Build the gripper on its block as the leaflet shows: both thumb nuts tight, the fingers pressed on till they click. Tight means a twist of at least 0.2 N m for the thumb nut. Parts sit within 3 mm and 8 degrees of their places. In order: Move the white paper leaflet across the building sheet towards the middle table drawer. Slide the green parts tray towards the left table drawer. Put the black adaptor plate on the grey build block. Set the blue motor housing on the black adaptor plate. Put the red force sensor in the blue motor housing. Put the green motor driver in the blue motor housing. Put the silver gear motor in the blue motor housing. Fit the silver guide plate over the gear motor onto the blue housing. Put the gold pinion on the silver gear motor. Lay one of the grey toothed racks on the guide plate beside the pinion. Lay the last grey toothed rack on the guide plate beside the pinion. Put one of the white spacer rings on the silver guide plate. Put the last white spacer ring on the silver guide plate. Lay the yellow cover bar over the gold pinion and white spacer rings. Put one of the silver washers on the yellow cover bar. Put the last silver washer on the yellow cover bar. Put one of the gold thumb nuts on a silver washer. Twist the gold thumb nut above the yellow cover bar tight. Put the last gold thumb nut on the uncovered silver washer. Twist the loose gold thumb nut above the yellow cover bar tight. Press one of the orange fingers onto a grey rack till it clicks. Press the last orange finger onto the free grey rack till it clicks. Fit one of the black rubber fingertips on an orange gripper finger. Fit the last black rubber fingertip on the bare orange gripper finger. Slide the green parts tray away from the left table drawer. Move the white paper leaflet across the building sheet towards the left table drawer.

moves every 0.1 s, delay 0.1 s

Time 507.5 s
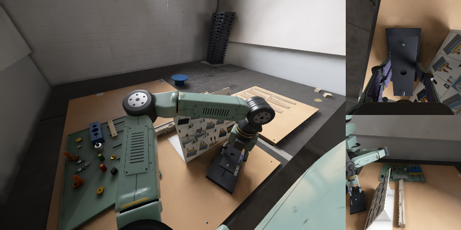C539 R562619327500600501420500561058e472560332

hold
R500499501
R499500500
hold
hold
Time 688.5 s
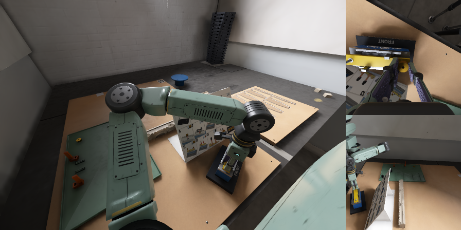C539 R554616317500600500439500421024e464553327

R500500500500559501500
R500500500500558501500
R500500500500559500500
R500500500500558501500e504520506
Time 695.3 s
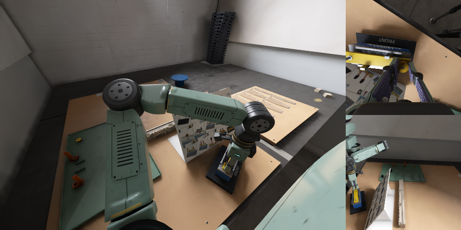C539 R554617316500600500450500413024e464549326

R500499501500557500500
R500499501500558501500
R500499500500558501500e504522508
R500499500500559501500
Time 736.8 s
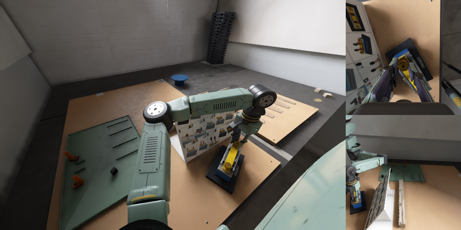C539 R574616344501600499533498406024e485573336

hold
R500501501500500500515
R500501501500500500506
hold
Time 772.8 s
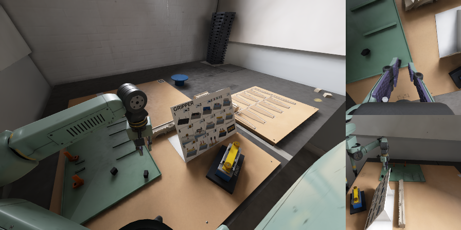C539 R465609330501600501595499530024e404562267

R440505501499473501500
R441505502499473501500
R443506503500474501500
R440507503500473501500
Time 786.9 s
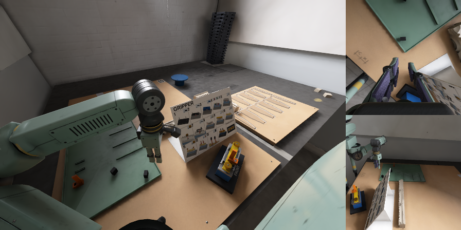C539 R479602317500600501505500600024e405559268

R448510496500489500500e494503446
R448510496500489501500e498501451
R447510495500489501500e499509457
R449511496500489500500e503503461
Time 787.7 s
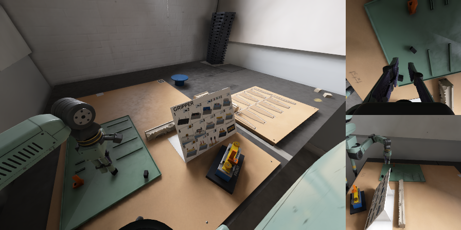C539 R432612312500600500471500596024e403563228

R449513497500489501500
R450513497500490501500
R453513497500490501500
R459511497500491501500
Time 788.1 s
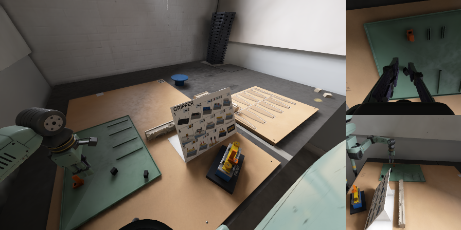C539 R410617310500600500456501590024e404568221

R469508498500493501500
R482506500501496501500
R490504501
hold
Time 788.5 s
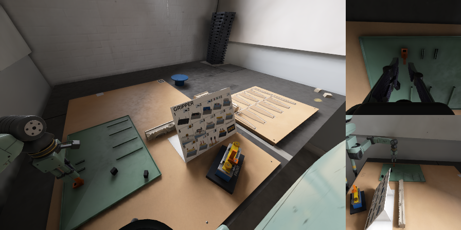C539 R396621309500600500446500584024e404571220

R500500501500500500500
hold
hold
R500500500
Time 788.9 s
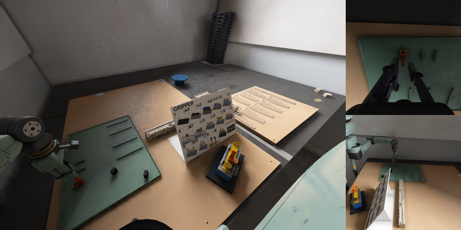C539 R395622309500600500446500584024e404571220

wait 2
R501509500
R501518500500499501500
R500525500
R500528500
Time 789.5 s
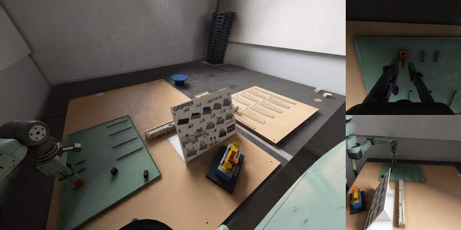C539 R395627309499600500445500584024e403573219

R500525500
R500519500
R501512500
R500507500
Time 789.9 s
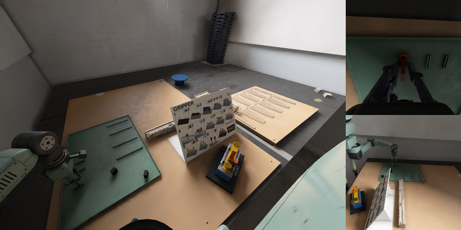C539 R395637309499600500445500584024e403578219

R500503500
hold
R500500500500500500476
hold
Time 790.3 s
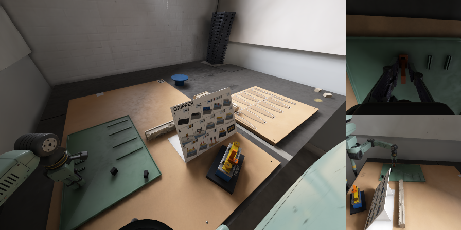C539 R395638309499600500445500584024e403579219

hold
hold
hold
hold
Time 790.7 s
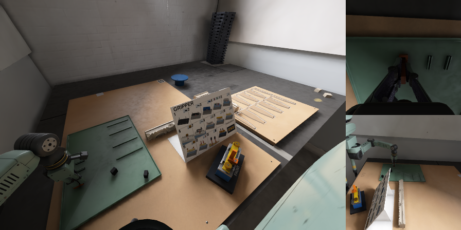C539 R395638309499600500445500584008e403579219

hold
hold
hold
hold
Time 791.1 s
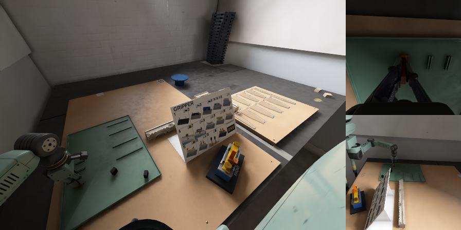C539 R395638309499600500445500584007e403579219

R500490500
R502480500
R511473501500502500500
R523471503500505500500
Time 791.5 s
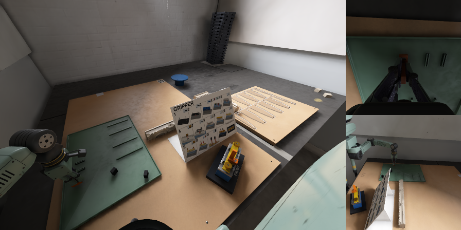C539 R396632309499600500446499584007e403576219

R539476506500508500500
R553483509499511499500
R558488509499512499500
R560488509500512499500
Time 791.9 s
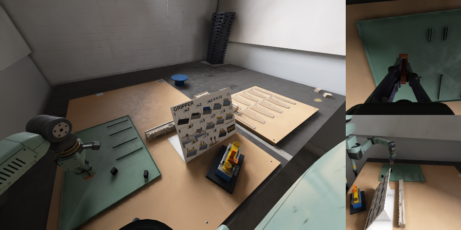C539 R415623312499600500457500590007e403570222

R560488509500512499500
R560489509500512499500
R561489510500513499500
R560489510500513499500
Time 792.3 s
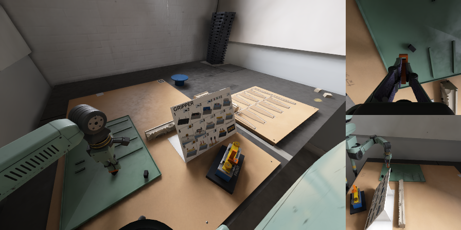C539 R441618316499600500475499597007e402565234

R561490509500512499500
R561490509500512499500
R562490510500512499500
R561490510500512499500
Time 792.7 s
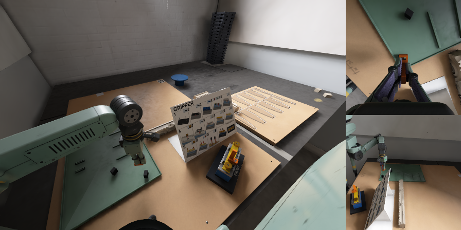C539 R468613320499600500493499600007e403558254

R560490510500512499500
R561489510500513499500e525500567
R561489510500513499500e529504566
R561490510500512499500e537494558
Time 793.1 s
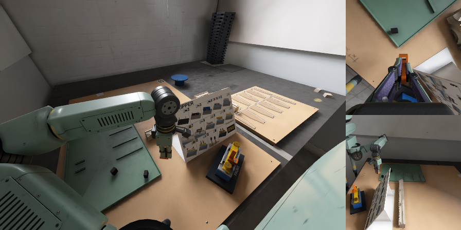C539 R494608325499600500513500599007e412552282

R559490509500511499500e542501557
R560489509500512499500e546505555
R560490509500512499500e549497545
R560490509501512499500
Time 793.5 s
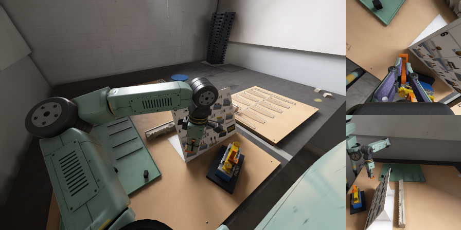C539 R521604329499600500530501595007e431552307

R561489509501512499500
R561489510500512499500
R558494510500512499500
R554500509501512499500
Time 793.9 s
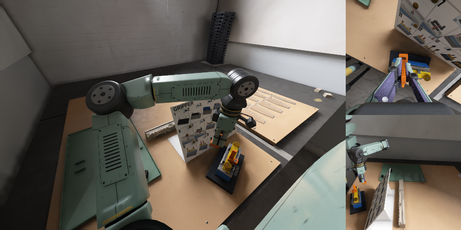C539 R547599333499600499547501588007e455549322

R546507508502510499500
R537512506501507499500
R525512505501505499500
R514508504501503500500
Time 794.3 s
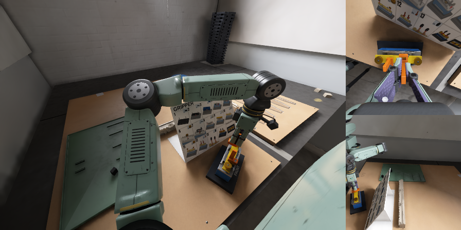C539 R566603335499600500559501581007e476550329

R506503502
R501501501
R500500501500500499500
hold
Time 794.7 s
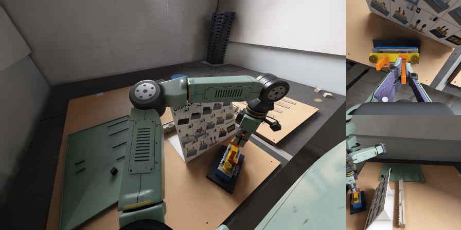C539 R569604336499600501560500580007e479551330

R499500500
hold
R500500500
hold
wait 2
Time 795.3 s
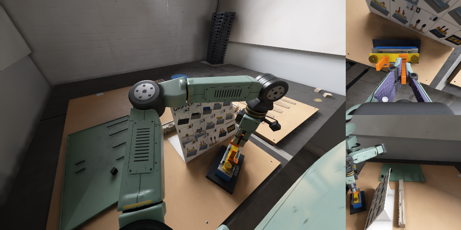C539 R569604336500600500560500580007e479551330

R500506500500500501500
R500512500
R500514499501500501500
R500513499
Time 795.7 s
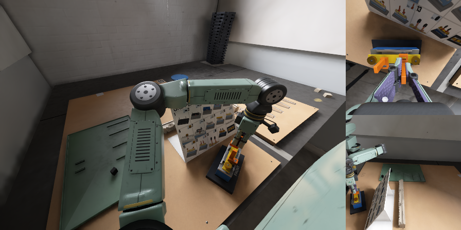C539 R569608336499600500560500580007e479552330

R501509499
R500506500
R500504500
R500503500
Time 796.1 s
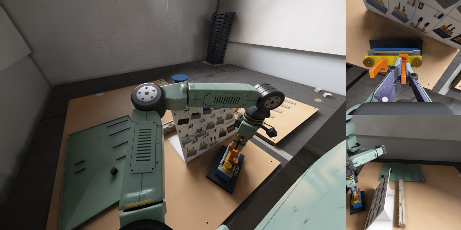C539 R569611336498600501560500580007e480554331

R500502500
hold
hold
hold
R500503500
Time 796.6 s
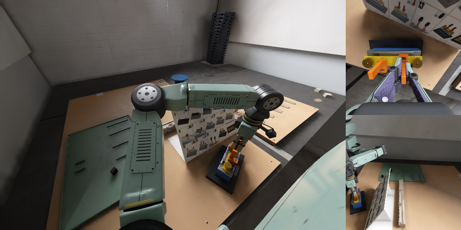C539 R569612336498600501560500580007e479554331

R500506500
R501507500
R501505500
R500504500
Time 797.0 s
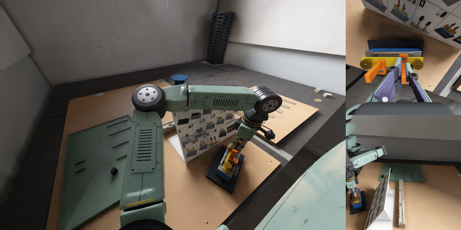C539 R569614336498600501560500580007e480555331

R500505500500501500500
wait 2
R500503500
R500501500
R500499500
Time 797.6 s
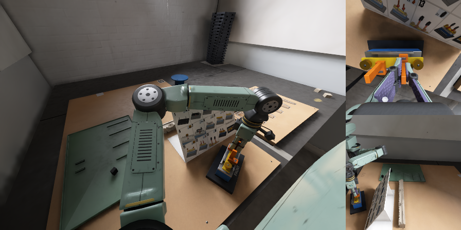C539 R569614336498600502561500580007e480555332

R500498500
hold
hold
R501499500500500500514
R501499500500500500508
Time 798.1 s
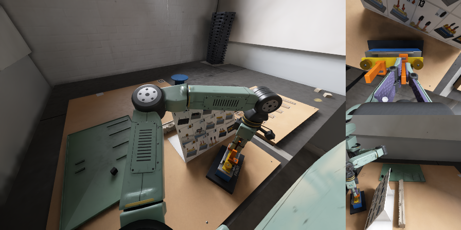C539 R569614336498600502561500579007e479555331

R500499500
hold
R500498500
R500491500
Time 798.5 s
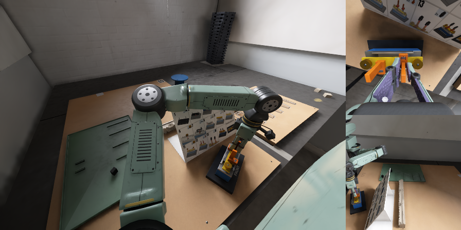C539 R569614336498600502561500579015e480555331

R500481500
R500471500
R499464500
R492464499500502501500
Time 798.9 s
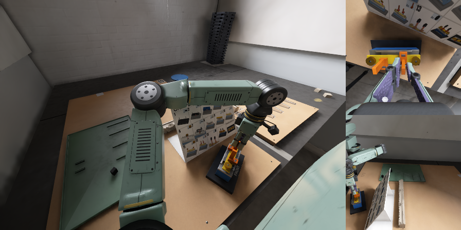C539 R569606336499600502561500580015e480551330

R483470497500504501517
R468488494500509500500
R454505492500513500500
R448513492499514500500
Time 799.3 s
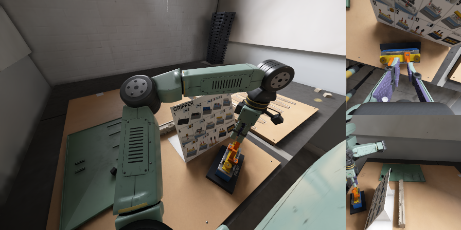C539 R561594335498600502566500575022e473547327

R449514492499514500500
R449516491499514500500
R448517490499514501500
R449518491499514501500
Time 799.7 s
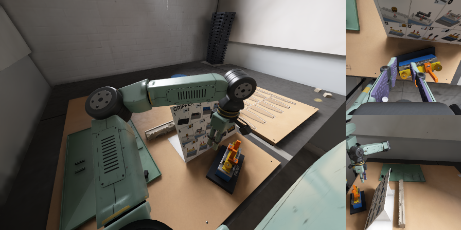C539 R538600331500600502581499559032e450554322

R449518491499514500500e451518472
R450519491499513500500e453511465
R449520491499513501500e456518464
R451520491499514501500e460515460
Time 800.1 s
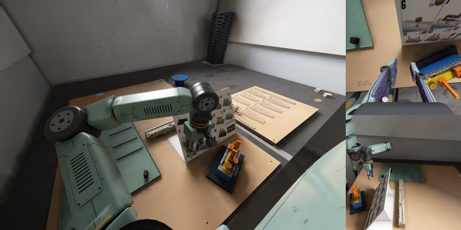C539 R516608327500600502591499541032e428562310

R452521492499514501500e461510454
R451522491499513501500e465517453
R452522491499513500500e469525452
R452523492500513500500e473514445
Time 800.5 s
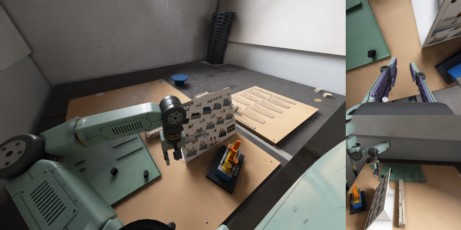C539 R494617323500600501598500521032e411570290

R454523492500512501500e478510446
R459521492500511501500e485513453
R467518494500509501500e490517464
R477513496500506501500
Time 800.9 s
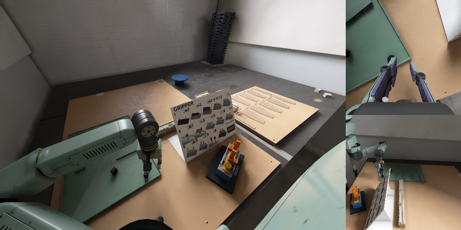C539 R475627319500600500600500503032e401577267

R487507498499504501500
R493504499
hold
hold
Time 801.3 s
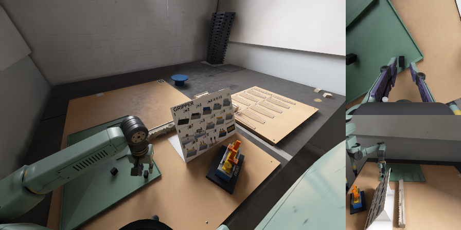C539 R467631318500600500600500496032e399582260

hold
hold
R498507500501499500500
R496514501501497499500
R497516501
